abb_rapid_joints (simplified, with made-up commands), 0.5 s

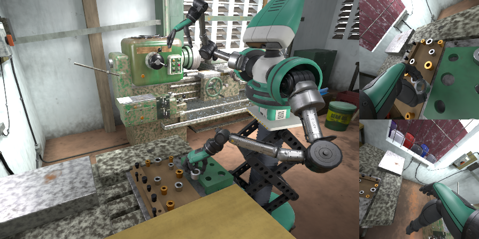R joints 109 47 -49 103 77 -115 47, 455 -202 586, 0 0 -100, 100 0 0, 96, tips 15 -12 123, 21 106 124, 4 106 125, -13 107 122, -28 104 102. L joints 3 52 -18 121 35 -58 20, 436 229 90, 0 1 -100, -95 31 0, 38, tips 15 -19 124, 24 -72 125, 7 -74 125, -10 -41 57, -22 -41 52. Torso joints 256. Base. Camera 581 959 683, -9 -90 -42, -99 10 -1
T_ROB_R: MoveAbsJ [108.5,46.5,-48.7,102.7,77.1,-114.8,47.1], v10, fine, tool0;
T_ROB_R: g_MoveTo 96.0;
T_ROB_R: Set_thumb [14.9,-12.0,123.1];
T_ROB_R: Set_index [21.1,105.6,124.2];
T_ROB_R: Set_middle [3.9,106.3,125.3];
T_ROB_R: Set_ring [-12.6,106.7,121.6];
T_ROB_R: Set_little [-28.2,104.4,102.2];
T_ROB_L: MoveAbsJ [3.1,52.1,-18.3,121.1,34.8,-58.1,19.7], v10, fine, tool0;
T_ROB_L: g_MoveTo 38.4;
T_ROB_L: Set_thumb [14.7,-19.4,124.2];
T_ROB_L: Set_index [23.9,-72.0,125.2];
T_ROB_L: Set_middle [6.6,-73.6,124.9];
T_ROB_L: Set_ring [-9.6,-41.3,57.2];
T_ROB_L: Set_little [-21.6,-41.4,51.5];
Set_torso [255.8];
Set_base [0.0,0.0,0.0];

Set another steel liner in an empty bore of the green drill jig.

T_ROB_L: MoveAbsJ [4.2,47.3,-25.6,126.2,28.7,-61.3,19.8], v150, fine, tool0;
T_ROB_L: g_MoveTo 23.6;
T_ROB_L: Set_thumb [16.0,-35.4,121.2];
T_ROB_L: Set_index [22.8,-63.3,123.4];
T_ROB_L: Set_middle [6.3,-67.6,123.6];
T_ROB_L: Set_ring [-10.6,-42.7,55.9];
T_ROB_L: Set_little [-21.5,-42.0,51.2];
